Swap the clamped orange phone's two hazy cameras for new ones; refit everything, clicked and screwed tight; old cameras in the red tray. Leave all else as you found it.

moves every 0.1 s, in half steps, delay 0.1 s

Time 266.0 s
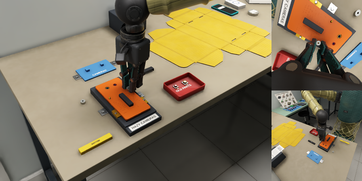C540 R500622406499600500431499572014e617536408

R507498488498602499500e495464484
R504498485500602500500e492464484
R502498484500602500500e489464482
R499498484498604499500e486462479
R496498485498604499500e480462477
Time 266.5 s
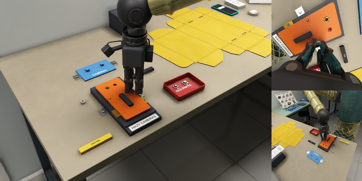C540 R501622402500600500520500598014e615526403

R492498487500600500500e479460474
R494498491502566501500e486474482
R498498496500528500500e495490494
R500498497499506502500
hold
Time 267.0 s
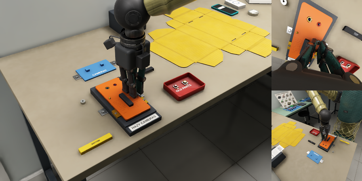C540 R500622400500600500572500569014e611518399

R500498500500500500510
R500498500500500500509
hold
hold
R498498499
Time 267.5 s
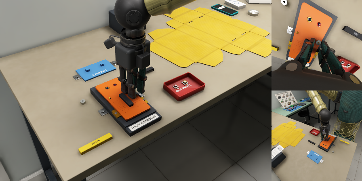C540 R500622400500600500572500569023e611518399

R497482498500496500500
R490462497500490500500
R468462493500468500500e481504498
R437478487500440500500e455528503
R418496485500422500500e435542503
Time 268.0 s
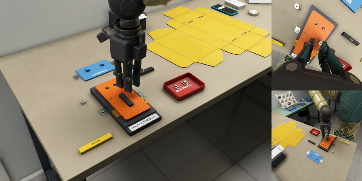C540 R496615399499600500563500577023e610517398

R412502483500416500500e427548500
R412502481500412500500e424550498
R412504481500412500500e423548492
R412506483502414501500e424546488
R418510483502418501500e428548486
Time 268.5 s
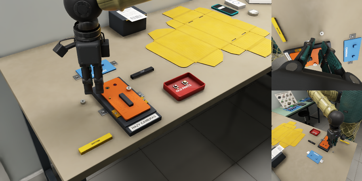C540 R473615395500600499489501599023e590530397

R435520486500436500500e441546488
R459534491500458500500
R478540496500478503500
R494542498
R500526500
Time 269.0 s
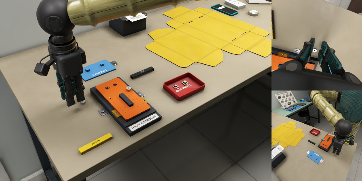C540 R458622392500600499441501581023e576541395

hold
hold
hold
R505508504
R508514506
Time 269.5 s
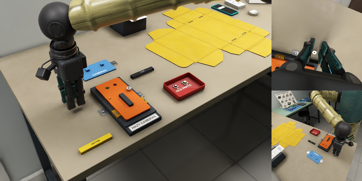C540 R458625392500600500441500581023e575542395

R511516506
R509512504
R505508504
hold
hold
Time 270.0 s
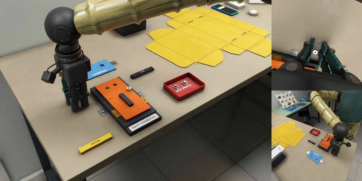C540 R460629394500600500441500581023e577543396

hold
R500498500500500500486
Re500506503
hold
hold
R501490498
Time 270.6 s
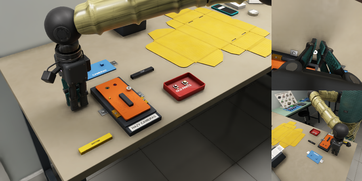C540 R460629394500600500441500581013e577544397

R501472498500498500495
R508454499500488500500
R518448496500470500500e524480505
R529452495500450500500e535488514
R545464494498430499500e544496521
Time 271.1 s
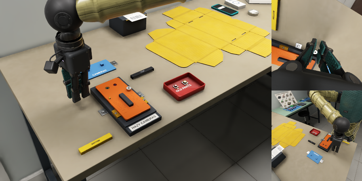C540 R462620393499600500432500574013e580540397

R553474493498414499500e553500526
R558486494498408499500e555506527
R557492491498408499500e553512526
R557496491498408499500e553516526
R550500493498416499500e549516522
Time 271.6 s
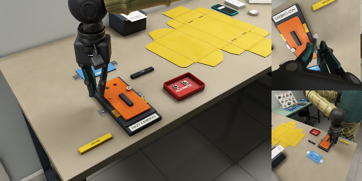C540 R476614391500600500400500504013e595540403

R539510495500432500500e535516517
R526522495501456498500e522516511
R511530498500482497500e507518508
R501526498498496499500
hold
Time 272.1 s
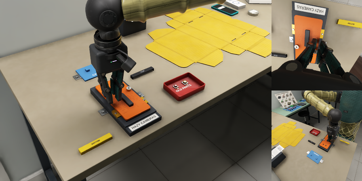C540 R485618390500600500412500453013e603544408

hold
hold
R500500500
hold
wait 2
R501502498
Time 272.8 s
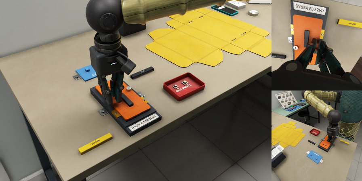C540 R485619390500600499412500453013e603545408

R501506498
R501508498
R500510500
R500508500
R500508500
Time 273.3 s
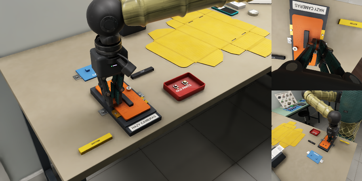C540 R485621390500600499412500453013e603546408

hold
R500508500500500500500
hold
R500506500
R500502500
R500498500
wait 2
